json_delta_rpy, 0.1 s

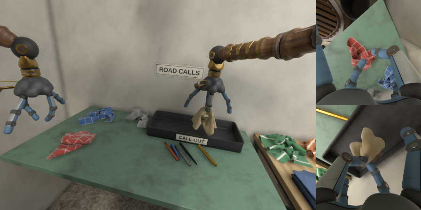R 802 -268 173, 10 1 -100, 99 3 10, 0, tips 0 -14 175, 115 0 177, 0 4 171, -115 0 177. L 427 437 158, 0 0 -100, -18 98 0, 29, tips 0 25 179, 146 0 157, 0 -24 179, -146 0 157. Base. Camera -42 -196 485, 90 22 -36, 26 -96 6

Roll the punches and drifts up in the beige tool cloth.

{"right": {"position": {"x": 1.0, "y": -0.6, "z": -0.3}, "rotation": {"roll": 0.0, "pitch": -0.1, "yaw": -0.5}}}
